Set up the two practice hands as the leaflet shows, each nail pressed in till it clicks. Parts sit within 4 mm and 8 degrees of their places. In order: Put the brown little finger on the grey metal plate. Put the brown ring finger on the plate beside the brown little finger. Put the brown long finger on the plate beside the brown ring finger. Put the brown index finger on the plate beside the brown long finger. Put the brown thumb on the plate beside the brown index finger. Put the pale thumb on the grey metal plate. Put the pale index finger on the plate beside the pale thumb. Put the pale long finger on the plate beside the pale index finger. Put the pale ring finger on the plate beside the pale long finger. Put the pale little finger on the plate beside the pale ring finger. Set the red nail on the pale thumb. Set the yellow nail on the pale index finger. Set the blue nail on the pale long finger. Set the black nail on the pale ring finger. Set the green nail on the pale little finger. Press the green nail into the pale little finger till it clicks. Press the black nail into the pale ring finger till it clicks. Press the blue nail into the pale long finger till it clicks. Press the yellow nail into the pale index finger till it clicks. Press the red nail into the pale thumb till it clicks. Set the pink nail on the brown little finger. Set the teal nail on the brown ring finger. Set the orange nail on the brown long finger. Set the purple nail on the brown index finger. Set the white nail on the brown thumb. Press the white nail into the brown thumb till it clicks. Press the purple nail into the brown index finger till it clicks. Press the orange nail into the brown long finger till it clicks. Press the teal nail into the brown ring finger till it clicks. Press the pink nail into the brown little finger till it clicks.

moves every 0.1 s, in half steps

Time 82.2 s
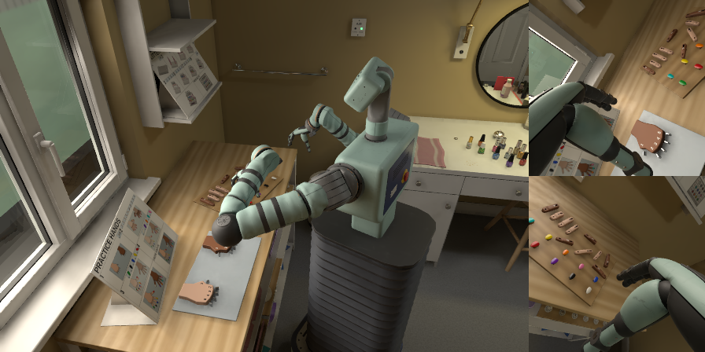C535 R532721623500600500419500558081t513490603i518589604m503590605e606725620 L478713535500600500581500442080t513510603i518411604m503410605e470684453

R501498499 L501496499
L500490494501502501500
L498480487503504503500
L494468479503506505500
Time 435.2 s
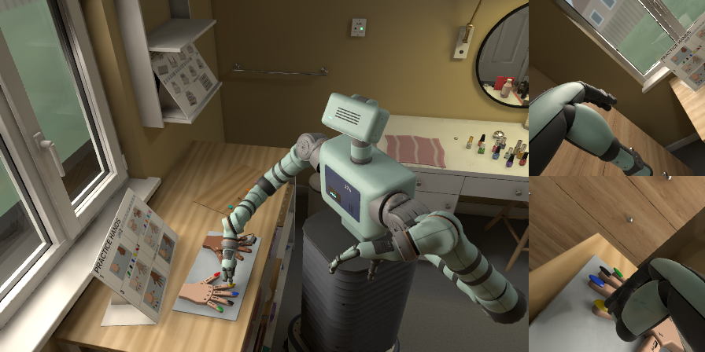C535 R462777486501595469474470408000t518537568i514540605m505537563e495746587 L543668400458591498591542504080t513510603i518411604m503410605e632692396

R501506501
R500510503
R500514503
R501516501503500500500
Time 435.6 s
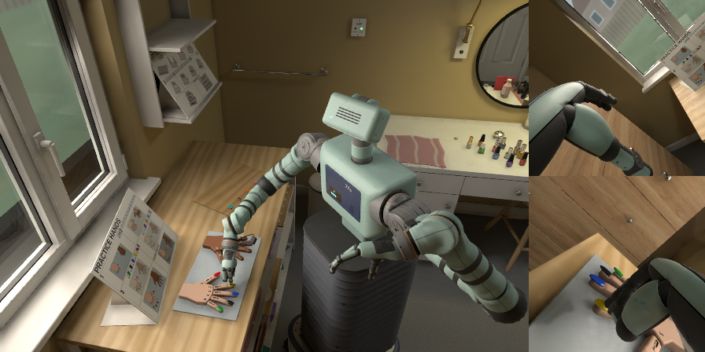C535 R462778486501595469474470408000t518537568i514540605m505537563e496747587 L543668400458591498591542504080t513510603i518411604m503410605e632692396

R501518501
hold
hold
R500496503
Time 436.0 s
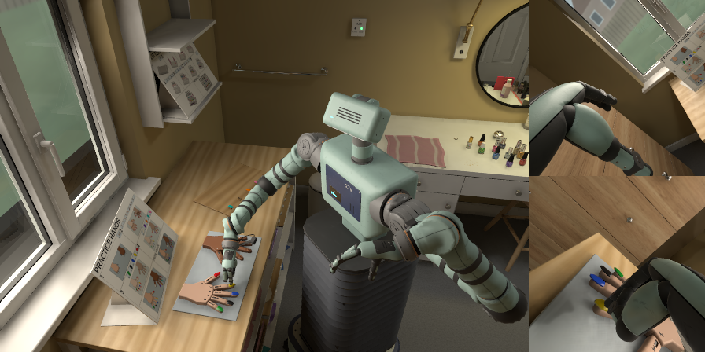C535 R462778486501595469474471408000t518537568i514541605m505537563e496747587 L544669400458591498591542504080t513510603i518411604m503410605e632692396

R500474503
R500466500
R501472501
R503484503
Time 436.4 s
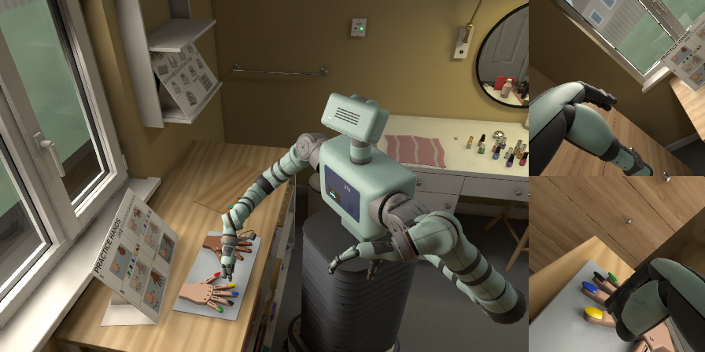C535 R461773486501595470474471408000t518537568i514540605m505537563e494745588 L543669400458591498591542504080t513510603i518411604m503410605e632692396

hold
hold
hold
hold
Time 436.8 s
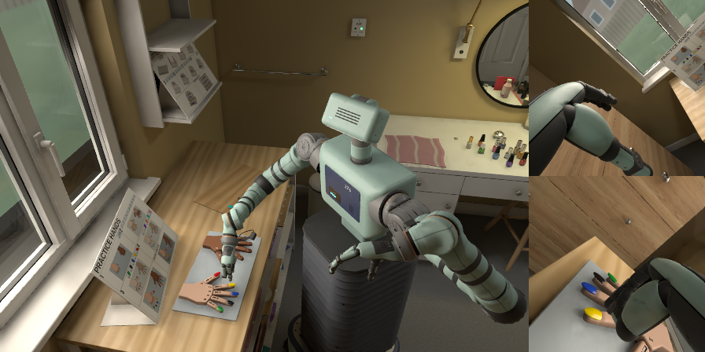C535 R461773486501595470474471408000t518537568i514540605m505537563e494745588 L543669400458591498591542504080t513510603i518411604m503410605e632692396

R495496509
R487496515
R477498523e498494509
R469498529
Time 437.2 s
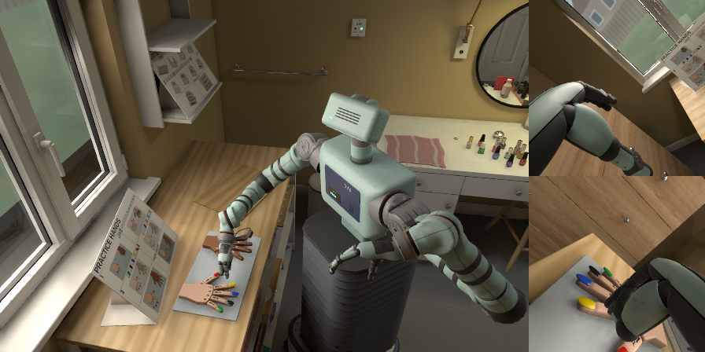C535 R457772489501595470474471408000t518537568i514540605m505537563e493744589 L543668400458591498591542504080t513510603i518411604m503410605e632692396

R462498533
R457500537
R462504533
R471508527499502501500
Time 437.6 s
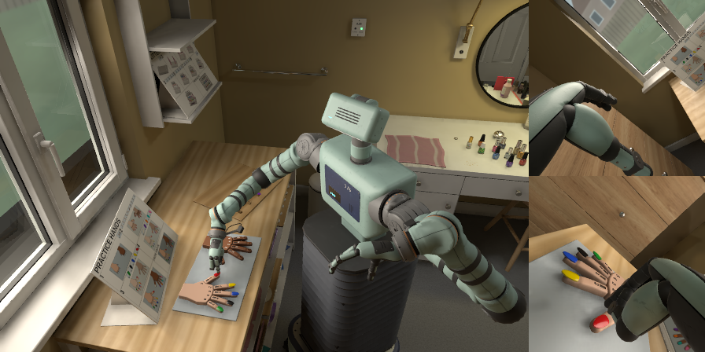C535 R449773496501595470474471408000t518537568i514540605m505537563e491740593 L543668400458591498591542504080t513510603i518411604m503410605e632692396

R483514517
R495518509500500500500
R500514503
R501508501
